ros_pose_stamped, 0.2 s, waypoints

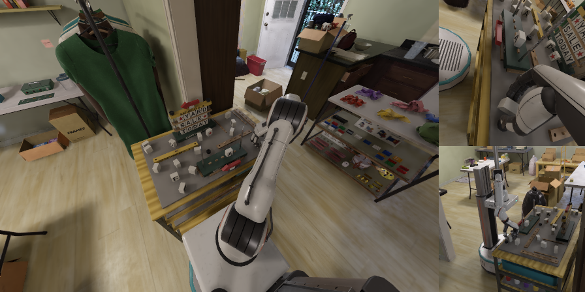R 428 -495 54, -10 -19 -98, 51 83 -21, 48, tips 21 32 177, 33 101 178, 9 101 178, -14 57 94, -30 55 84. Base. Head -31 49. Camera 8 113 804, 56 -34 -75, -52 -85 0
pose: {position: {x: 0.4280, y: -0.4949, z: 0.0536}, orientation: {x: -0.268, y: -0.957, z: 0.105, w: 0.025}}
gripper: {position: 0.0479}
thumb: {thumb_x: 0.0214, thumb_y: 0.0318, thumb_z: 0.1766}
index: {index_x: 0.0335, index_y: 0.1009, index_z: 0.1781}
middle: {middle_x: 0.0091, middle_y: 0.1011, middle_z: 0.1778}
ring: {ring_x: -0.0137, ring_y: 0.0570, ring_z: 0.0940}
little: {little_x: -0.0302, little_y: 0.0555, little_z: 0.0844}
base: {forward: 0.0000, left: 0.0000, turn_left: 0.000}
head: {pan: -0.548, tilt: 0.850}

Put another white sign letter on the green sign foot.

pose: {position: {x: 0.4280, y: -0.4951, z: 0.0540}, orientation: {x: -0.271, y: -0.957, z: 0.101, w: 0.027}}
gripper: {position: 0.0237}
thumb: {thumb_x: 0.0215, thumb_y: 0.0448, thumb_z: 0.1766}
index: {index_x: 0.0335, index_y: 0.0870, index_z: 0.1782}
middle: {middle_x: 0.0091, middle_y: 0.0874, middle_z: 0.1779}
ring: {ring_x: -0.0138, ring_y: 0.0569, ring_z: 0.0934}
little: {little_x: -0.0302, little_y: 0.0555, little_z: 0.0841}
base: {forward: 0.0007, left: 0.0008, turn_left: 0.001}
head: {pan: -0.540, tilt: 0.850}
